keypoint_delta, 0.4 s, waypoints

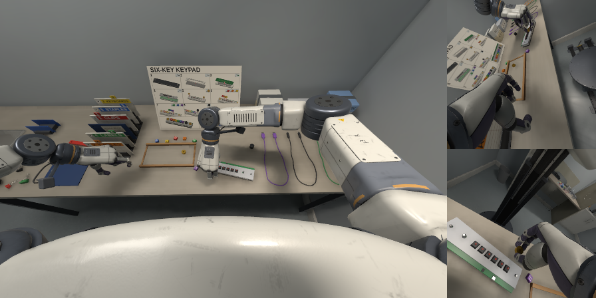R -37 561 247, -1 100 1, -10 1 -100, 12, tips 15 34 124, 24 60 125, 6 61 125, -10 42 57, -22 40 52. L -409 537 241, 0 100 0, -91 0 -42, 41, tips 15 -9 117, 15 -85 118, 7 -44 74, -10 -40 66, -22 -39 59. Base. Head 0 58. Camera 628, 0 85 53, 100 0 0

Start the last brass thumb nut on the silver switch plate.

R614500492486500482519499515t501512496i498492497m500494497r500500500l500500499 L500500500504500502496500498t500500500i500500500m500501500r500500499l500500499 B500500500 E500500
